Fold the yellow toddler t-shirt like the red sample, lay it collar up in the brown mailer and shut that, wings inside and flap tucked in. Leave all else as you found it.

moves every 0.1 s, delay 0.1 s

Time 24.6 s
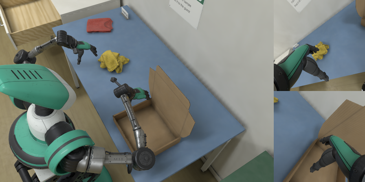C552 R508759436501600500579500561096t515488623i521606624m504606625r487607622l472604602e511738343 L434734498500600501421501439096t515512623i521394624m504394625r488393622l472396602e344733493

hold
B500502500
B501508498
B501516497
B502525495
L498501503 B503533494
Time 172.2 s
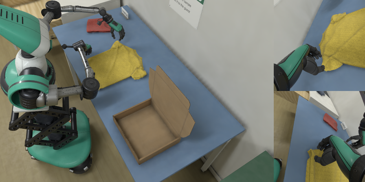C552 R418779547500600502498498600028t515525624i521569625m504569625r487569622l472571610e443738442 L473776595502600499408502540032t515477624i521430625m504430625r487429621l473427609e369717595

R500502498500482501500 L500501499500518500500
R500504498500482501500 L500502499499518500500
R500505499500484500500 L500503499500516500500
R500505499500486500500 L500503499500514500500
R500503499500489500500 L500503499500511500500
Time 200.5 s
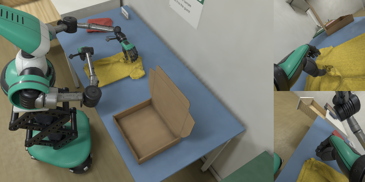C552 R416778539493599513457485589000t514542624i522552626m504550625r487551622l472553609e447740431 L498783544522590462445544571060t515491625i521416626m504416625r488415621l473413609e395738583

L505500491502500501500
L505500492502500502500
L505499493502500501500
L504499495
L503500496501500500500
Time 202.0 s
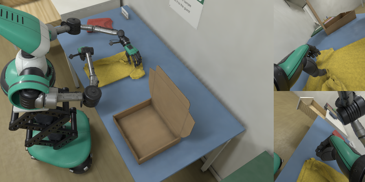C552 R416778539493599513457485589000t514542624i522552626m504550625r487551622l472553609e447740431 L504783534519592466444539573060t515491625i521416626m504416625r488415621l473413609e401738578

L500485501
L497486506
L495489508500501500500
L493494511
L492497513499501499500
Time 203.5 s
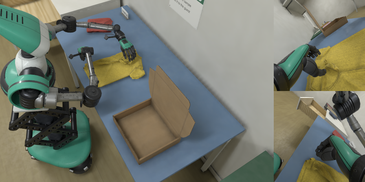C552 R416778539493599513457485589000t514542624i522552626m504550625r487551622l472553609e446740431 L494782546521590462452544576060t515491625i521416626m504416625r488415621l473413609e393738584

L493506490
L495501486500501500500
L497499483
L497499483
L497499483
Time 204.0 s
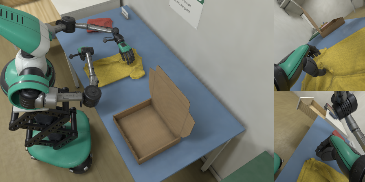C552 R416778539493599513457485589000t514542624i522552626m504550625r487551622l472553609e446740431 L491784539521590462453544577060t515491625i521416626m504416625r488415621l473413609e391739584

L496499484e498497502
L496499483e499497502
L496499484
L495499484
L493497486
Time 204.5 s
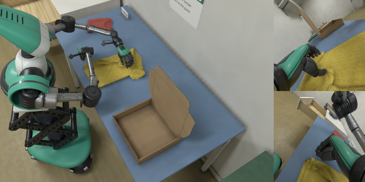C552 R416778539493599513457485589000t514542624i522552626m504550625r487551622l472553609e447740431 L489784531521590462453544577060t515491625i521416626m504416625r488415621l473413609e390738585

L492493489
L493488493
L495484496
L496483497
L497485498
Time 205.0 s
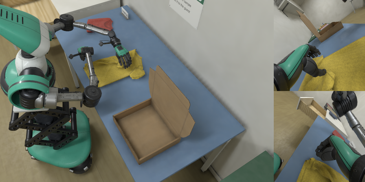C552 R416778539493599513457485589000t514542624i522552626m504550625r487551622l472553609e447740431 L486779527521590462453544577060t515491625i521416626m504416625r488415621l473413609e388736587

L498487499
L499490499
L499492499
hold
hold
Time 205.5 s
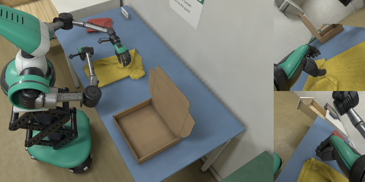C552 R416778539493599513457485589000t514542624i522552626m504550625r487551622l472553609e447740431 L486774527521590462453544577060t515491625i521416626m504416625r488415621l473413609e387734588

hold
R505497493501502501500 L500499506501500501500t500497500i500502500m500503500r500503500l500503500
R511494486501505502500 L501498513502499501500t500491500i500508500m500508500r500508500l500508500
R519492478502509502500 L503497521503497502500t500488500i500511500m500512500r500512500l500512500e499492503
R525490474502511503500 L504497525504497503500t500489500i500512500m500512500r500512500l500511500e499489503
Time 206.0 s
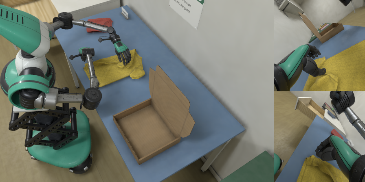C552 R419776536492599515462483591000t514542624i522552626m504550625r487551622l472553609e447741427 L486773530521591463452542577051t515486625i521420626m504420625r488420621l473419609e387734588

R531489471502513504500 L505497529504496504500t500490500i500513500m500512500r500512500l500511500e501491502
R535489471502515504500t501505499 L505497530505496505500t500490500i500512500m500512500r500512500l500511500
R538492472503516504500 L506498529505495505500t500490500i500506500m500505500r500505500l500505500
R540494475504516504500e496498462 L507498526505496505500t500496500i500505500m500505500r500504500l500505500
R542496478505515505500e495499467 L507500523504496504500t500498500i500502500m500501500r500502500
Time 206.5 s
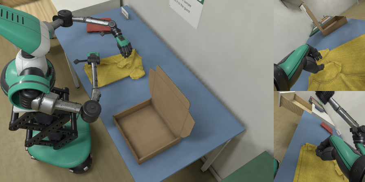C552 R438771520491597523490476596000t514543624i522552626m504550625r487551622l472553609e448740403 L489772546515595473443531576018t515470625i521437626m504436625r488436621l473434609e388729589

R544497481505514505500t501504498e494501472 L506500521504496503500t500496499i500505499m500503500
R546499485505513504500e493504478 L505501520504496503500t500498500i500501500m500501500
R547499489505513503500e494503485 L506500518504497502500
R547500493506513504500e496503491 L506501515503497503500
R548500497506513504500t500504499 L506501513503497503500i500499500
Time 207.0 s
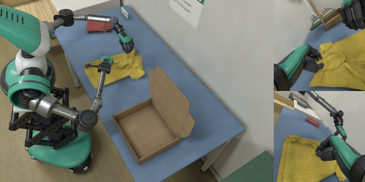C552 R461770513490593535514466593000t515543624i522552626m504550625r487551622l472553609e445741393 L492773556512597479437523574014t515468625i521439626m504439625r488438621l473436609e390728588

R548500503506514504500 L507501511503497503500
R546500509506514504500 L507502509504497502500
R543502515506513503500 L508503507504497502500
R542503520506511502500 L508503506503497502500
R541506523505510501500 L507504504503497502500
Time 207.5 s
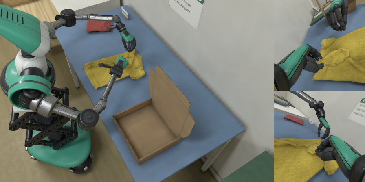C552 R482770517493589545535459584000t514543624i522552626m504550625r487551622l472553609e445744397 L495774560509598485432517572015t515468625i521439626m504439625r488438621l473436609e393727586

R541507523505509501500e503503532 L506504503503497502500
R540509523505509501500e502502534 L506505503503497502500
R539512523505510501500 L505507503502497501500
R537518523505510501500 L504511501502498501500
R534522523504509501500 L504514502502498501500
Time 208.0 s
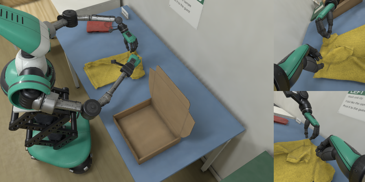C552 R505776530499584555550453573000t514543624i522552626m504550625r487551622l472553609e446747418 L498778562506599490428511568015t515468625i521439626m504439625r488438621l473436609e397727584

R524526521503506500500 L503517500
R515527519501504499500 L502518499
R507524515500503499500 L500515499
R504516511 L500510500
R501509506t501505499i499496499m500497500r500498500l500499500 L500506500
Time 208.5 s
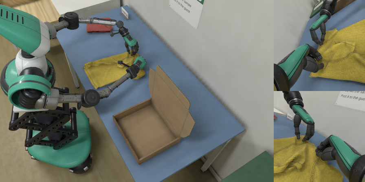C552 R513787537502582557556452568000t514543624i522552626m504550625r487551622l472553609e442749434 L499785562505599491427510568015t515468625i521439626m504439625r488438621l473436609e399730582

Rt501514497i499490497m500494499r500496500l500496500
Rt502520494i498487495m501492498
Rt502521493i498487495m501493497
Rt503521493i498487495
hold
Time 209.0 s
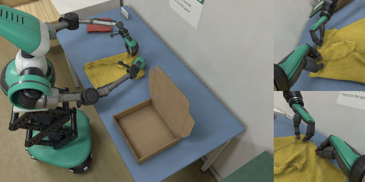C552 R513789538503582557555452568000t514545625i522551626m504548626r487547622l472549609e441750437 L499786562505599491427510568015t515468625i521439626m504439625r488438621l473436609e399730582

Rt503520492
L499499500
hold
hold
L500499499
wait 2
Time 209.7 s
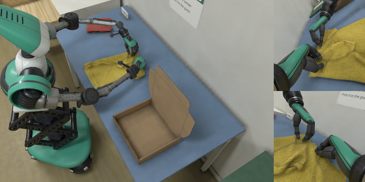C552 R513789538503582556555452568000t515546625i524550626m504548626r487547622l472549609e441750437 L499786562505599491427510568015t515468625i521439626m504439625r488438621l473436609e399730582

R500500500 L500500500
R500501501 L500501500
hold
L500501500
R500501501 L500501500
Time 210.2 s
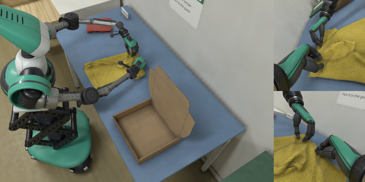C552 R514789539503582556556452568000t515546625i524550626m504548626r487547622l472549609e440749438 L499787562505599491427510568015t515468625i521439626m504439625r488438621l473436609e399730582

hold
R499501501 L500501499
hold
R500501500 L499501500
L499501500
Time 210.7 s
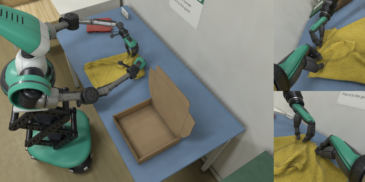C552 R514790539503582556555452568000t515546625i524550626m504548626r487547622l472549609e440749438 L499787562505599491427510568015t515468625i521439626m504439625r488438621l473436609e399731582

hold
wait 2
L500500501
L499501502
R500501500 L498501504
L497501506
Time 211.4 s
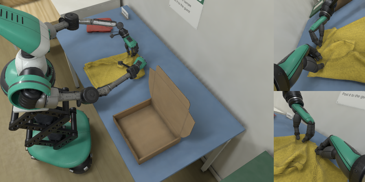C552 R514790539503583556555452568000t515546625i524550626m504548626r487547622l472549609e440749439 L499788563505599491427510568015t515468625i521439626m504439625r488438621l473436609e399731582

L496501508
L495502509
L495501509
L495501509
L496501508
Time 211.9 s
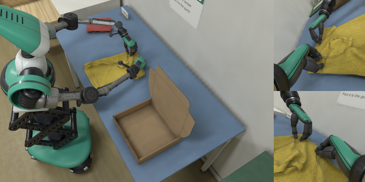C552 R514790539503582556555452568000t515546625i524550626m504548626r487547622l472549609e440749439 L497788567505599491427510568015t515468625i521439626m504439625r488438621l473436609e397731583

L496501507
L497501506
L498501504
L499501503
hold
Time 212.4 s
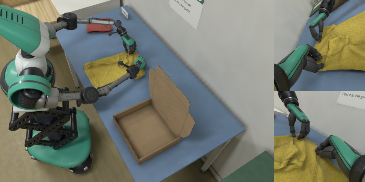C552 R514790539503582556555452568000t515546625i524550626m504548626r487547622l472549609e440749439 L495789570505599491427510568015t515468625i521439626m504439625r488438621l473436609e395732584

hold
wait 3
L499500501501500501500
L498500503502500501500
L497500505503500501500
L497500507503500502500
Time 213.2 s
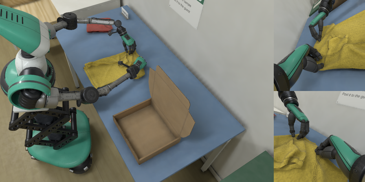C552 R514790539503582556555452568000t515546625i524550626m504548626r487547622l472549609e440749439 L495789571504600493427508568014t515468625i521439626m504439625r488438621l473436609e395731584

L496499508503500502500
L496499509504500502500
L496499509504500502500
L496500508504500503500
L496500508504500503500
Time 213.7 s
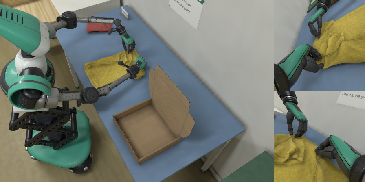C552 R514790539503582556555452568000t515546625i524550626m504548626r487547622l472549609e440749439 L493789575501600498427502568014t515468625i521439626m504439625r488438621l473436609e395730585

L497500507503500502500
L498499506502500501500
L498500504502500501500
hold
hold
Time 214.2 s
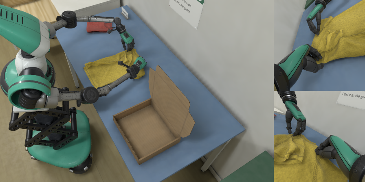C552 R514790539503582556555452568000t515546625i524550626m504548626r487547622l472549609e440749439 L491789578498600503427496568014t515468625i521439626m504439625r488438621l473436609e395729585

hold
L497499505501501500500
L495499509502501501500
L494497511
L495494510501500501500
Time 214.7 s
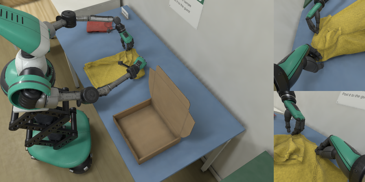C552 R514790539503582556555452568000t515546625i524550626m504548626r487547622l472549609e440749439 L489789581497600505428494569014t515468625i521439626m504439625r488438621l473436609e394729586

R500499500 L496490508500500500500
R500497500 L497488505499500499500
R500493500 L497487503498500499500
R500489500e506494493 L496487502498500499500
R499491500i496488495e505494494 L497491500
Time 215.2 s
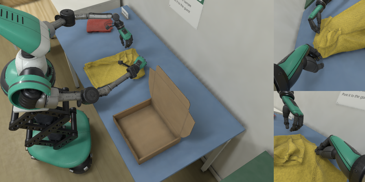C552 R514788539503583556556452568000t515546625i524550626m504548626r487547622l472549609e441748437 L487783584498600504428496569014t515468625i521439626m504439625r488438621l473436609e391727587

Re503497497
hold
hold
Rt501497500i498500500m500502499r500504500l500504500
R500499500
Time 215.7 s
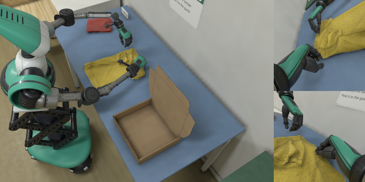C552 R514787539503583556556452568000t514545625i523551626m504549626r487548622l472550609e442748436 L487782584498600503428497569014t515468625i521439626m504439625r488438621l473436609e391727588

hold
R500498500t501498500i500501500m500502500r500503500l500503500 L496497499499500499500t500505500i500495500m500495500r500495500l500495500
R500496498499500500500t501492500i500507500m500508500r500508500l499508501 L489494497497500499500t500510500i500490500m500489500r500490500l500491500
R499492497498499500500t501485500i500514501m500515501r500515501l499514500 L479489495496501498500t500515500i500485500m500486500r500487500l500488500
R498489496497498500500t501484500i500512499m500512500r501512500l500516500 L471486492494502497500t500518500i500483500m500485500r500484500l500486500
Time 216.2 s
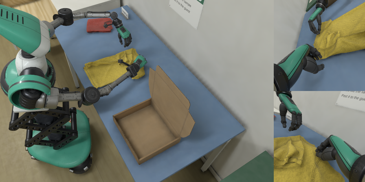C552 R514786539502583556556452568001t515538625i521554626m504555625r487555622l472557610e442747436 L485781583499600501428499569028t515474625i521432626m504432625r488432622l473430609e389726589

R498487495496498499500i500513499m500512499r501508499 L464484489492502495500t500514500i500486500m500487500r500487500l500486500e459490515
R499487493495498499500m500507499r500507499l501506499 L461483486491502495500m500491500r500490500e455489513
R499488493495498500500 L458485483490503495500
R499489493495498500500 L457489481490503495500r500498500l500498500
R499490494495497500500l500501500 L457494479490503495500
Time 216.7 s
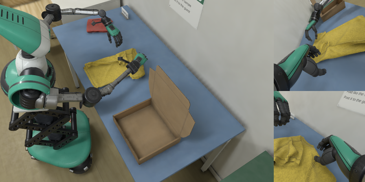C552 R513780536501587550553457573030t515525625i521569625m504569625r487570621l472571609e446743431 L466773576508599487431515571060t515490625i521416626m504416625r487415622l473414609e368723595

R499492493496497499500 L458498476492503496500
R499494493496497499500 L460500474493503496500
R499495493496497499500 L462500472493502496500
R500495494496497499500 L462501471493502496500
R500495494496497500500 L463502470493502497500
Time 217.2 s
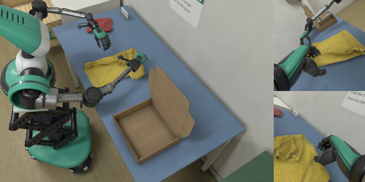C552 R512777532500590543548462579030t515524625i521569625m504570625r487570621l472572609e447740429 L446772563515596475436529571060t515491625i521416626m504416625r487415622l472413610e346717595

R499496493496497500500 L463502470493503497500
R499495492496497499500 L464502469493503496500
R499495491495497499500 L467506472494502496500
R499495491495497499500 L472512477496501498500
R499497491495497499500 L479515483498501499500
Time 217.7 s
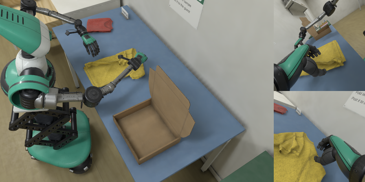C552 R512774528499594535543469585030t515524625i521569625m504570625r487570621l472572609e449736427 L427775547521591464441541570060t515491625i521416626m504416625r487415622l472413610e329710590

R499498493496497499500 L485514488
R499498496 L492510493499500500500
R500498498499499500500
R500499499 L499501500
hold
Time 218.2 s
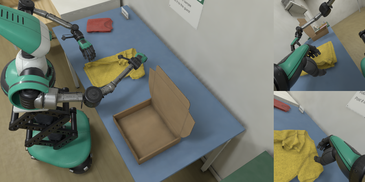C552 R512774525499595531540472587030t515524625i521569625m504570625r487570621l472572609e449735426 L423779544521590463441542569060t515491625i521416626m504416625r487415622l472413610e328709589

hold
L500502499
L500504497
L500506495
L500507493
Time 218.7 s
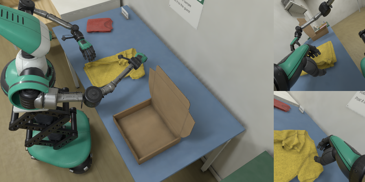C552 R512774525499595531540472587030t515524625i521569625m504570625r487570621l472572609e449735426 L423781543521591463441542569060t515491625i521416626m504416625r487415622l472413610e328710590

L501507490
L502506489
L504504488
L505502488
L506501488
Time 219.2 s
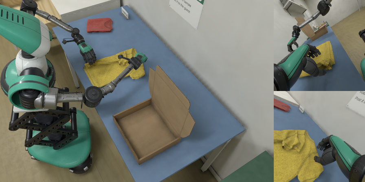C552 R512774525499595531540472587030t515524625i521569625m504570625r487570621l472572609e449735426 L424784537520591463441542570060t515491625i521416626m504416625r487415622l472413610e332711591

L506500488
L506500488
L505500488
L505500488
L505500488
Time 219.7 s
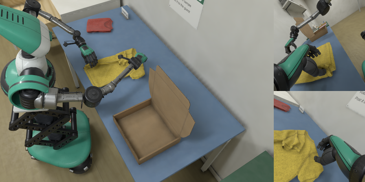C552 R512774525499595531540472587030t515524625i521569625m504570625r487570621l472572609e449735426 L427784532520591463441542570060t515491625i521416626m504416625r487415622l472413610e335713593

L506500488
L505500488
L505500488
L505500488
L505500489
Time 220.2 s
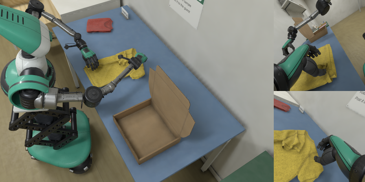C552 R512774525499595531540472587030t515524625i521569625m504570625r487570621l472572609e449735426 L430784526521591463441542569060t515491625i521416626m504416625r487415622l472413610e340715594

L504500490
L503500492
L502500495
L501499498
hold
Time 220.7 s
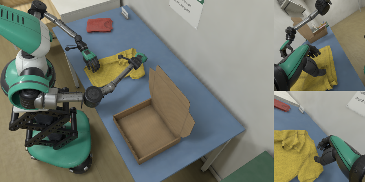C552 R512774525499595531540472587030t515524625i521569625m504570625r487570621l472572609e449735426 L432785522521590463442542569060t515491625i521416626m504416625r487415622l472413610e343717595

hold
L500500500
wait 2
L497499504
L495496508501501501500
L495488508502501501500
L497480502504501502500
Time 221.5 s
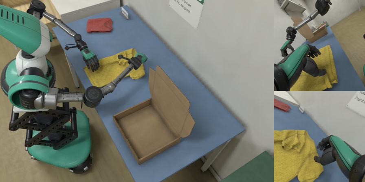C552 R512774525499595531540472587030t515524625i521569625m504570625r487570621l472572609e449735426 L430783524520591464442541570060t515491625i521416626m504416625r487415622l472413610e341715594

L499478491508501505500
R500500500 L502480481512501507500
L507485475513500507500
L511489474511499506500
L512493475508499505500
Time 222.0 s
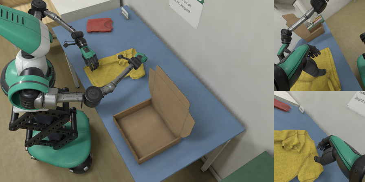C552 R512774525499595531540472587030t515524625i521569625m504570625r487570621l472572609e449735426 L432774516510598480439522576060t515491625i521415626m504416625r487415622l472413610e349718596

L511495479507499503500
L509497484505499502500
L506498488503500501500
L503500493
hold
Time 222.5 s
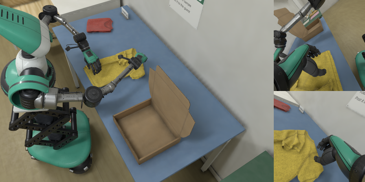C552 R512774525499595531540472587030t515524625i521569625m504570625r487570621l472572609e449735426 L436773508506599488438514577060t515491625i521415626m504416625r487415622l472413610e362726596

hold
hold
R500500499
R500500497 L500499499 B500500501
R501500495500501500500e501497496 L501499497 B500501503
R502499494e501496494 L502499496500501500500 B500501505
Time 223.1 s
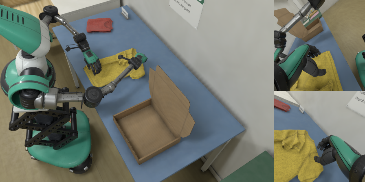C552 R512774525499595531540472587030t515524625i521569625m504570625r487570621l472572609e449735426 L436773508507599488438514577060t515491625i521415626m504416625r487415622l472413610e362726596

R503498492500501500500 L502500495 B500502506
R503501489500502500500 L502500494500502500500 B500502507
R505500487 L503499492 B500503509
R505500485500502500500 L504500491500502500500e513503498 B500503511
R505499484500502500500 L504500490500502500500 B500503512
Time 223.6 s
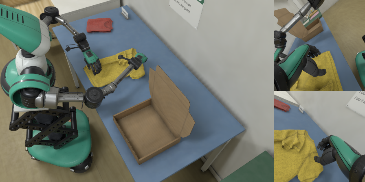C552 R512774525499595531540472587030t515524625i521569625m504570625r487570621l472572609e451735424 L436773508506599488438514577060t515491625i521415626m504416625r487415622l472413610e363728596

R506500482500503500500 L504500489500503500500 B500503513
R507500480500503500500 L504500487500503500500 B500504515
R507500478500503501500 L505499486500503500500 B500505516
R508499476500503500500 L506499486500503500500 B500505517
R508500475500504500500 L506499485500504500500 B500505518
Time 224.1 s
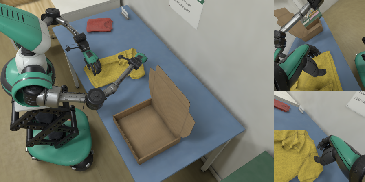C552 R512774525498595531541472587030t515524625i521569625m504570625r487570621l472572609e453736423 L436773508506599488438513577060t515491625i521415626m504416625r487415622l472413610e364731597

R509500473500504500500 L506500483500504500500 B500505520
R509500471500504501500e500497476 L507500483500504500500 B500505521
R510499470500504500500 L507500482500504499500 B500505522
R510499469500505500500 L507499481500505499500 B500506522
R510500468500505500500 L507499480500505500500 B500507523
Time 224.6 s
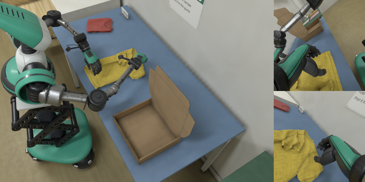C552 R512774525499595532541472587030t515524625i521569625m504570625r487570621l472572609e456735420 L436773508506599488438513577060t515491625i521415626m504416625r487415622l472413610e365736597

R511500467500505501500 L508499480500505500500 B500507524
R511500467499504500500 L508500480500505500500 B500506525
R511500466499504500500 L508500479500505500500 B500506525
R511499464500505500500 L508499478500505499500 B500507525
R511500464500505501500e496496472 L508499478500505499500 B500507526
